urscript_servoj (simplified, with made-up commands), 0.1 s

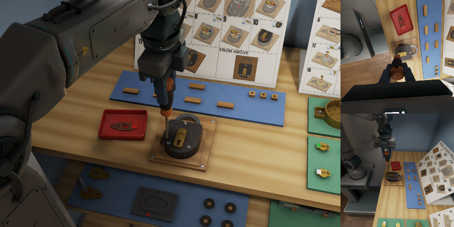R joints 15 -7 0 106 0 81 82, 390 -94 1071, 0 -1 -100, 99 -13 0, 31. Torso joints 383. Camera -93 -257 1584, 63 21 -75, 25 -97 -6
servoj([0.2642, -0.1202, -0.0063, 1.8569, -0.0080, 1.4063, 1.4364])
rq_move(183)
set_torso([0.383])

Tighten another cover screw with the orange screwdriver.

servoj([0.2212, -0.1049, -0.0377, 1.8421, -0.0139, 1.4101, 0.8994])
rq_move(203)
